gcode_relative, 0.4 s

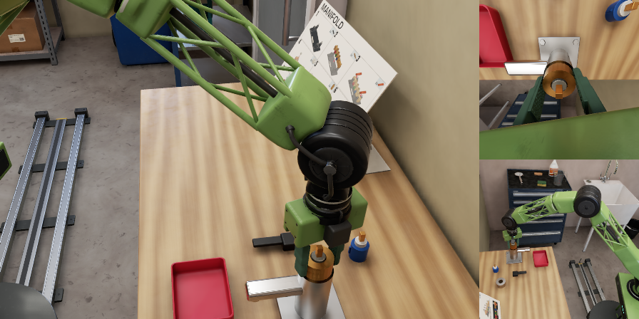R 959 -139 1002, 0 0 -100, 85 52 0, 48. Camera 908 -646 1616, -11 77 -63, 99 15 0

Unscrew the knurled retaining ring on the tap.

G91 G1 X-0.3 Y-0.1 Z0.3 A0.0 B0.0 C35.5 S38.8
